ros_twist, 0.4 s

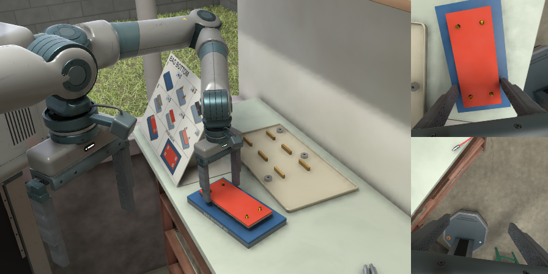R 512 -102 352, 0 0 -100, 0 -100 0, 128. L 396 411 54, 0 3 -100, -29 -96 -3, 94. Camera 969 -434 809, -51 70 -50, 82 56 -5

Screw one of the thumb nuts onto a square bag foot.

right_twist: {linear: {x: 0.000, y: 0.000, z: 0.000}, angular: {x: 0.00, y: 0.00, z: 0.00}}
right_gripper: {position: 0.128}
left_twist: {linear: {x: 0.001, y: 0.000, z: 0.047}, angular: {x: -0.01, y: 0.01, z: 0.04}}
left_gripper: {position: 0.094}
